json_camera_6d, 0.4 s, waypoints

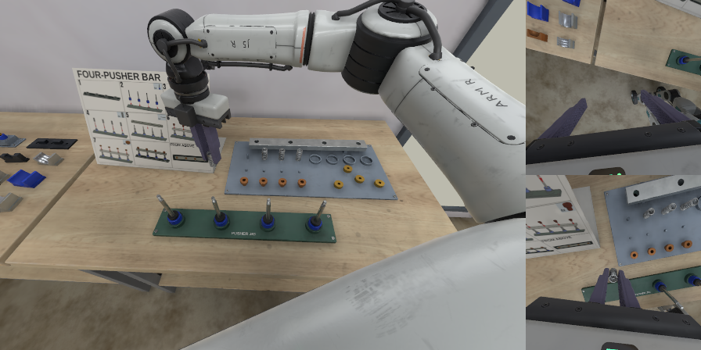R -135 -50 491, 0 64 77, 92 29 -25, 21. L -526 87 218, 0 64 76, 94 -26 22, 128. Base. Head -20 50. Camera 479, 0 -64 -77
{"right": {"position": [-0.135, -0.050, 0.491], "rotation": [0.381, -0.711, 0.592, 0.925, 0.291, -0.246], "gripper": 0.021}, "left": {"position": [-0.526, 0.087, 0.218], "rotation": [-0.342, -0.719, 0.605, 0.940, -0.262, 0.220], "gripper": 0.128}, "base": [0.000, 0.000, 0.000], "head": [-0.349, 0.871]}

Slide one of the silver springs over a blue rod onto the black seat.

{"right": {"position": [-0.233, 0.019, 0.389], "rotation": [0.381, -0.708, 0.595, 0.925, 0.291, -0.246], "gripper": 0.000}, "left": {"position": [-0.526, 0.087, 0.217], "rotation": [-0.342, -0.719, 0.605, 0.940, -0.262, 0.220], "gripper": 0.128}, "base": [0.000, 0.000, 0.000], "head": [-0.347, 0.871]}
